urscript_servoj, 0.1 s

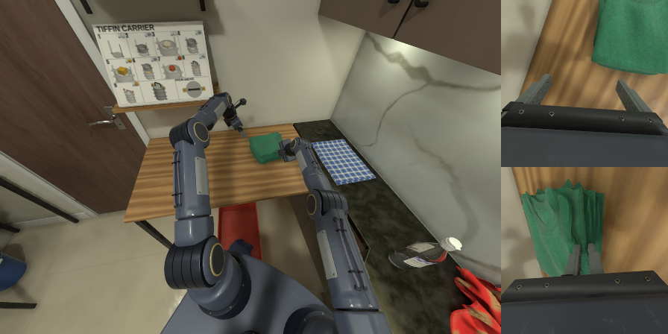R joints -27 98 -9 9 11 46 59, 721 223 57, 40 51 -76, -48 -60 -64, 11. L joints 28 54 13 38 -15 60 -58, 697 467 154, 43 -9 -90, -53 -83 -17, 108. Torso joints 548. Base. Head 29 49. Camera 43 40 719, 58 32 -75, 48 -88 0
servoj([-0.4709, 1.7032, -0.1564, 0.1610, 0.1903, 0.8071, 1.0277]) # right
rq_move(229) # right
servoj([0.4844, 0.9508, 0.2307, 0.6568, -0.2620, 1.0403, -1.0051]) # left
rq_move(5) # left
set_torso([0.548])
set_base([0.000, 0.000, 0.0000])
set_head([0.5001, 0.8499])

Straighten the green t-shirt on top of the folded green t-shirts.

servoj([-0.4689, 1.7200, -0.1585, 0.1269, 0.1886, 0.8228, 1.0331]) # right
set_base([0.000, 0.000, -0.0006])
set_head([0.5024, 0.8498])
